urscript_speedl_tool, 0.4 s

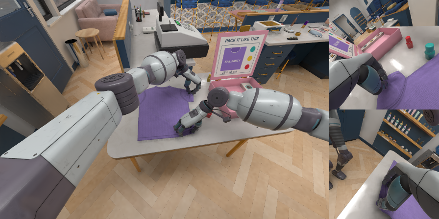R 124 600 345, 0 100 0, -98 0 -22, 50, tips 21 23 153, 30 93 155, 6 94 154. L 182 588 651, -1 100 1, -100 -1 8, 1, tips 22 -49 151, 30 -70 154, 6 -71 153. Base. Head -5 50. Camera 622, 0 77 64, 100 0 0

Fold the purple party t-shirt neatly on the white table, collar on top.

speedl(in_tool([0.015, -0.004, 0.000, 0.00, 0.00, 0.19]), a=5) # right
rq_move(148) # right
set_thumb([0.000, 0.000, 0.000]) # right
set_index([0.000, 0.000, 0.000]) # right
set_middle([0.000, 0.000, 0.000]) # right
speedl(in_tool([-0.024, 0.003, 0.000, -0.02, 0.01, -0.19]), a=5) # left
rq_move(254) # left
set_thumb([0.000, 0.000, 0.000]) # left
set_index([0.002, 0.002, 0.000]) # left
set_middle([0.000, 0.003, 0.000]) # left
set_base([0.000, 0.000, 0.000])
set_head([0.00, 0.00])
